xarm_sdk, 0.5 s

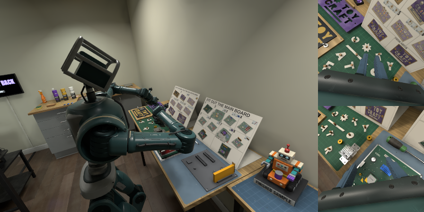R 428 128 139, 38 50 -78, 79 -61 0, 78. L 469 421 188, 54 39 -75, 58 -81 0, 18. Base. Camera 110 -732 643, 29 89 -36, 92 -36 -13
right.set_servo_cartesian([428.4, 127.6, 138.6, -179.9, -38.7, 52.4])
right.set_gripper_position(602)
left.set_servo_cartesian([468.7, 421.0, 188.1, -179.8, -41.4, 35.4])
left.set_gripper_position(137)
base.move(0.0, 0.0, 0.0)

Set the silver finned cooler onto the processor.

right.set_servo_cartesian([411.1, 227.1, 124.2, -179.8, -40.1, 73.4])
left.set_servo_cartesian([486.5, 520.0, 192.6, -179.4, -41.7, 46.6])
base.move(0.1, -0.1, 0.0)
